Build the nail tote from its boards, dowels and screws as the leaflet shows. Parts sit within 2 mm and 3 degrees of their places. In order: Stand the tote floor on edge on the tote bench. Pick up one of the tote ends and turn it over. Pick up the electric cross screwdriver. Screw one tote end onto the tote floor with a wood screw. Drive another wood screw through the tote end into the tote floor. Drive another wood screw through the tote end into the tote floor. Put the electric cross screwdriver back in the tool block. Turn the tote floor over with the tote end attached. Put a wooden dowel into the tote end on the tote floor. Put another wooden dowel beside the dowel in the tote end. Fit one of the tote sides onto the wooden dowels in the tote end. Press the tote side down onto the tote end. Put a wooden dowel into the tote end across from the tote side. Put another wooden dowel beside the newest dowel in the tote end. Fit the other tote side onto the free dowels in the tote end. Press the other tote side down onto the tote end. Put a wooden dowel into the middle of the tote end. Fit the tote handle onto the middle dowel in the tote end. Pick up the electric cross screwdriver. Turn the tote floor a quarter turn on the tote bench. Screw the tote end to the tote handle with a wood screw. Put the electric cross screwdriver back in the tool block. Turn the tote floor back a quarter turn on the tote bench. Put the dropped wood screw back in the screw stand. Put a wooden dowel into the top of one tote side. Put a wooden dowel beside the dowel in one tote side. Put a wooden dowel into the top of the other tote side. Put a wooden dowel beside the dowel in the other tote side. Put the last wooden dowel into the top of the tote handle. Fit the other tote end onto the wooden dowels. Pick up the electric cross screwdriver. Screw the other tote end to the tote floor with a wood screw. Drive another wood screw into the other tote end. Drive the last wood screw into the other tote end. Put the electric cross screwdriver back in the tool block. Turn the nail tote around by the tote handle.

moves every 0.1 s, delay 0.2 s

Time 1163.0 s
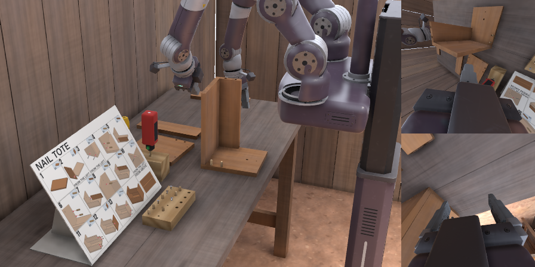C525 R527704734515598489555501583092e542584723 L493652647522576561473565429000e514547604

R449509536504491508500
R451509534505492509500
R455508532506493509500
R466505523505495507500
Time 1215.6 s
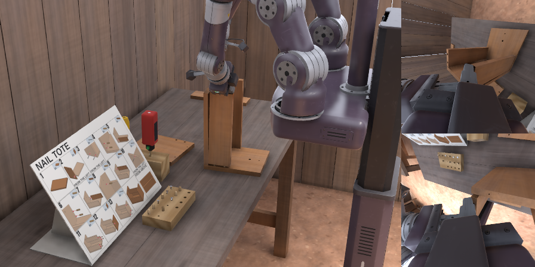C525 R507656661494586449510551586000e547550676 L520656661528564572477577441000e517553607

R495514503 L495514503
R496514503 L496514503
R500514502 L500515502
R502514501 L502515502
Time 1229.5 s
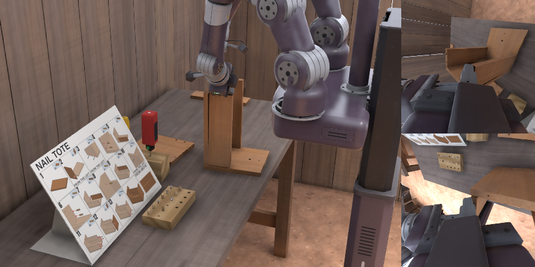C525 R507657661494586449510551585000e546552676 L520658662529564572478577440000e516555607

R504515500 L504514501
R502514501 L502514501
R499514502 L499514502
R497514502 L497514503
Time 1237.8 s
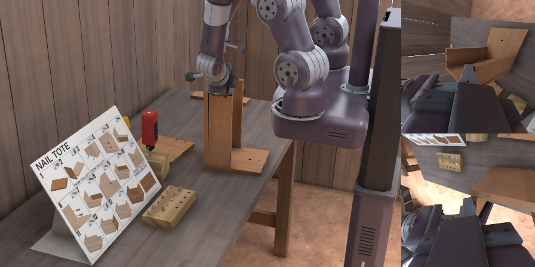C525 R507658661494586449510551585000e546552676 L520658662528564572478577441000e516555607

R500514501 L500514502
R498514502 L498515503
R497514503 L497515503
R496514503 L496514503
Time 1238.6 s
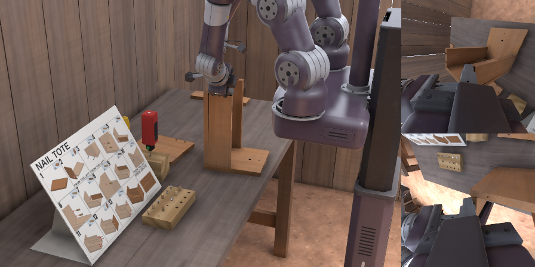C525 R506658661494586449510551585000e545552676 L520658662529564572478577440000e516555607

R498514502 L498515503
R502514501 L502514502
R504515501 L504514501
R505514500 L505514501
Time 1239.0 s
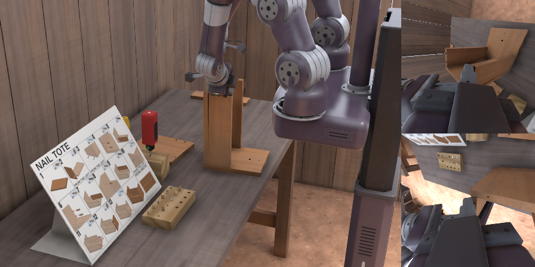C525 R506658661494586449510551585000e545552676 L520658662529564572478577440000e516555607

R504514500
R502514501 L502515501
R499514502 L499514502
R497514502 L497514503
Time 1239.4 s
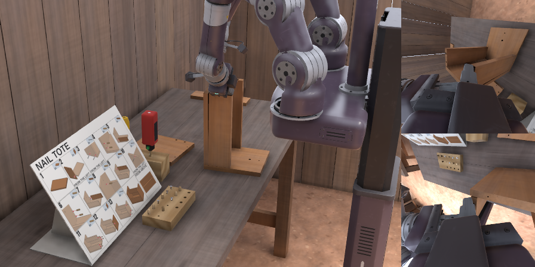C525 R506658661494586449510551586000e546552676 L520658662528564572478577440000e517555607

R498514502 L498515503
R501514501 L501515502
R504514500 L504515501
R505515500 L505514500
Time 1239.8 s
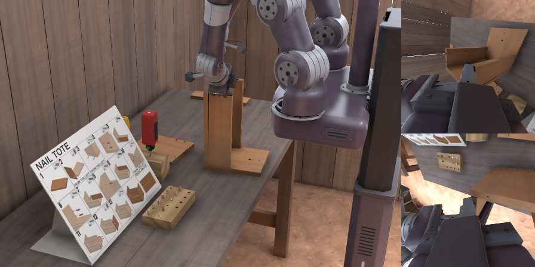C525 R506658661494586449510551585000e546552676 L520658662528564572478577440000e516555607

L504515501
R502514501 L502514502
R500514502 L500514502
R498514502 L498515503
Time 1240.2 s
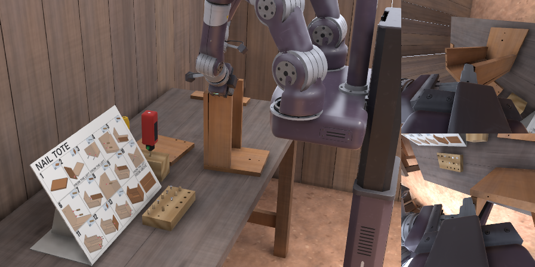C525 R506658661494586450510551586000e546552676 L520658662528564572478577441000e517555607

hold
R501514501 L501514502
R504514500 L504514501
R505515500 L505515500
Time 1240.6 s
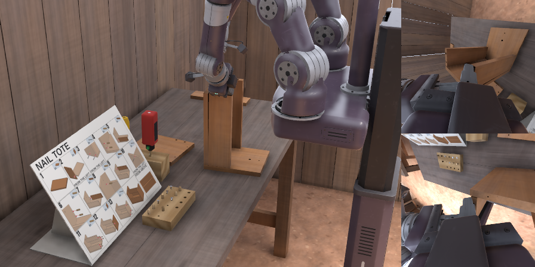C525 R506658661494586449510551585000e546552676 L520658662528564572478577440000e516555607

L504515501
R502514501 L502514502
R500514502 L500514502
R498514502 L498515503
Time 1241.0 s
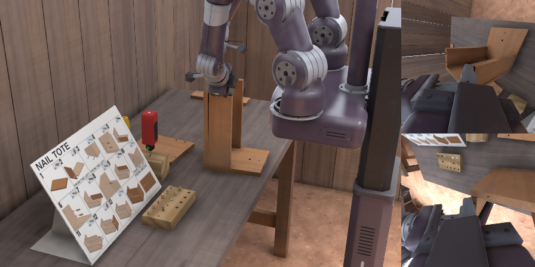C525 R506658661494586450510551586000e546552676 L520658662528564572478577441000e517555607

hold
R501514501 L501514502
R504515500 L504514501
R505515500 L505515501
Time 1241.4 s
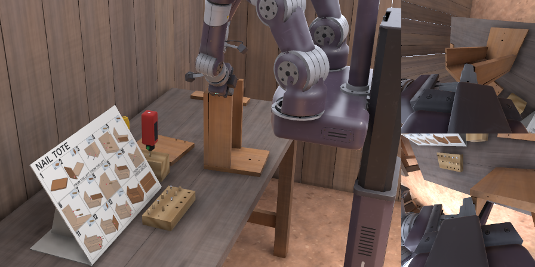C525 R506658661494586449510551585000e546552676 L520658662528564572478577440000e516555607

R504514500
R502514501 L502515501
R500514502 L500514502
R498514502 L498514503
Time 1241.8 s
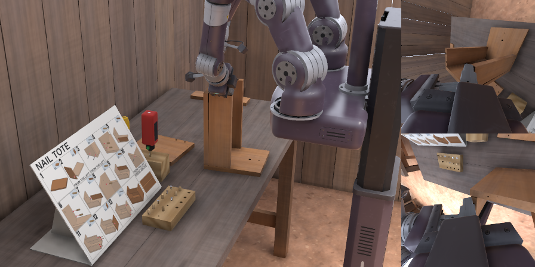C525 R506658661494586450510551586000e546552676 L520658662528564572478577441000e517555607

hold
R501514501 L501515502
R504514501 L504515501
R505515500 L505515500
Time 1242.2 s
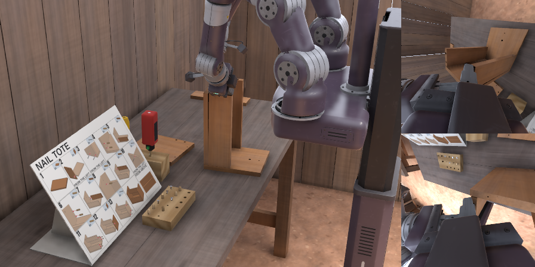C525 R506658661494586449510551585000e546552676 L520658662528564572478577440000e516555607

L504514501
R502514501 L502515502
R500514502 L500515502
R498514502 L498514503
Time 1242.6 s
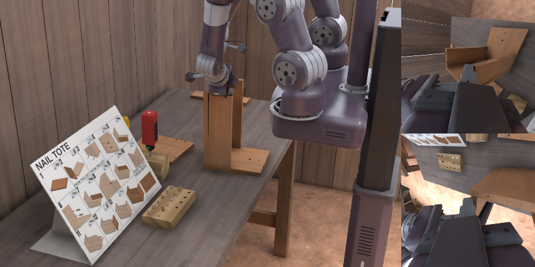C525 R506658661494586449510551586000e546552676 L520658662528564572478577440000e517555607

hold
R501514501 L501515502
R504514500 L504515501
R505515500 L505515500
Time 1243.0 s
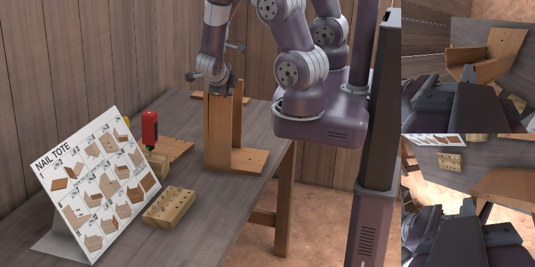C525 R506658661494586449510551585000e546552676 L520658662528564572478577440000e516555607

L504514501
R502514501 L502514502
R500514502 L500515502
R498514502 L498515503
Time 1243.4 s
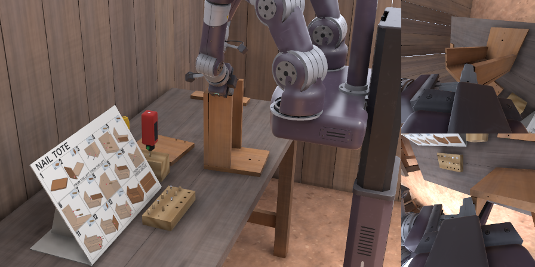C525 R506658661494586449510551586000e546552676 L520658662528564572478577440000e517555607

R497514503 L497514503
R496514503 L496514503
L496515503
R496515503
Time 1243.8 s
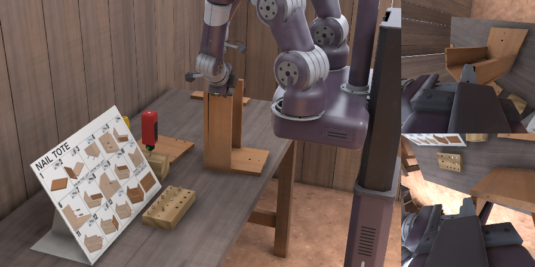C525 R506658661494586449510551585000e545552676 L520658662529564572478577440000e516555607

hold
hold
R497513503 L497511503
R497511503 L498506503
